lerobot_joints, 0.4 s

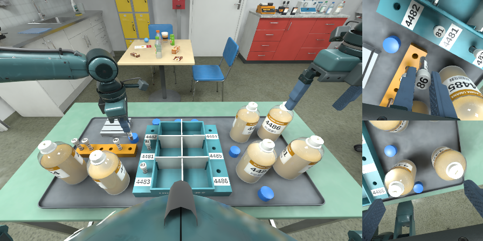R joints 103 69 -77 111 -76 112 -134, 382 -328 315, 0 0 -100, -1 -100 0, 110. L joints 110 44 -113 109 101 -78 -14, 436 185 181, 0 0 -100, -96 -27 0, 19. Torso joints 420. Base. Head 0 45. Camera 110 0 531, 71 0 -71, 0 -100 0
{"right_j1.pos": 102.7, "right_j2.pos": 69.2, "right_j3.pos": -76.6, "right_j4.pos": 111.4, "right_j5.pos": -75.9, "right_j6.pos": 111.7, "right_j7.pos": -134.3, "right_grip.pos": 100, "left_j1.pos": 110.1, "left_j2.pos": 44.0, "left_j3.pos": -112.7, "left_j4.pos": 108.8, "left_j5.pos": 100.9, "left_j6.pos": -77.6, "left_j7.pos": -13.6, "left_grip.pos": 18, "t1.pos": 420.1, "forward.pos": 0.0, "left.pos": 0.0, "turn_left.pos": 0.0, "pan.pos": -0.1, "tilt.pos": 45.0}

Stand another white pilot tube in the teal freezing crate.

{"right_j1.pos": 102.7, "right_j2.pos": 69.2, "right_j3.pos": -76.6, "right_j4.pos": 111.3, "right_j5.pos": -75.8, "right_j6.pos": 111.8, "right_j7.pos": -134.3, "right_grip.pos": 100, "left_j1.pos": 112.2, "left_j2.pos": 29.1, "left_j3.pos": -108.9, "left_j4.pos": 109.3, "left_j5.pos": 106.0, "left_j6.pos": -76.9, "left_j7.pos": 0.7, "left_grip.pos": 13, "t1.pos": 419.6, "forward.pos": -0.3, "left.pos": -0.2, "turn_left.pos": 0.0, "pan.pos": -0.1, "tilt.pos": 45.0}
